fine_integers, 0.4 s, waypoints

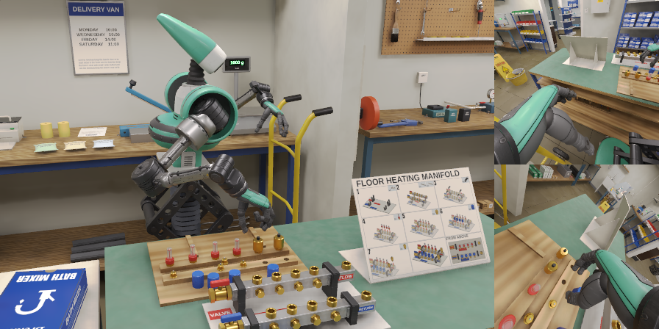R 76 -568 136, 0 -2 -100, 100 9 0, 42, tips 15 18 124, 23 75 125, 6 75 125, -10 40 66, -21 39 59. L 336 21 263, -39 -38 -84, -66 75 -3, 96, tips 15 12 123, 21 -106 124, 4 -106 125, -13 -107 122, -28 -104 102. Base. Camera -313 -1709 724, 29 90 -31, 95 -30 1
7600,-56796,13613,21098,23112,-278,4239,1501,1786,12438,2340,7541,12523,646,7510,12493,-969,4029,6580,-2128,3881,5942,33629,2135,26311,9092,-24407,3065,9600,1509,1199,12309,2106,-10568,12422,400,-10622,12529,-1251,-10689,12155,-2811,-10441,10220,0,0,0

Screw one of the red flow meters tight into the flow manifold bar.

3943,-51753,11864,15815,27139,-11,4374,1471,1707,12463,2339,7534,12505,646,7622,12518,-975,4029,6581,-2132,3909,5934,33614,2156,26326,9096,-24409,3070,9600,1509,1199,12309,2107,-10567,12423,400,-10621,12529,-1251,-10689,12155,-2811,-10441,10220,-3,-1,0
